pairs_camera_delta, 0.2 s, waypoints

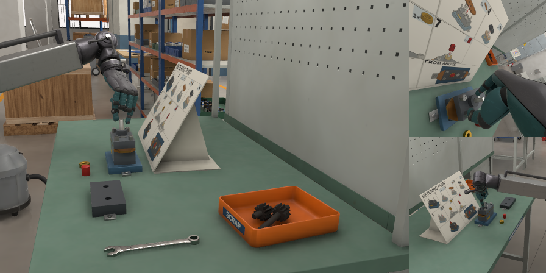R -239 -54 1166, -17 98 7, 78 18 -59, 16, tips 15 23 122, 15 72 123, 7 36 87, -8 31 78, -18 32 70. Base. Camera 388, 3 -96 -26

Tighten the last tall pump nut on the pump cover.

position x=-35 y=-1 z=-27 rotation rx=+2.9 ry=-1.8 rz=-2.5 grip=+1 thumb thumb_x=+0 thumb_y=+0 thumb_z=+0 index index_x=+0 index_y=+0 index_z=+0 middle middle_x=+0 middle_y=+0 middle_z=+0 ring ring_x=-1 ring_y=+0 ring_z=-1 little little_x=+0 little_y=+0 little_z=+1 | base forward=+0 left=+0 turn_left=+0.0
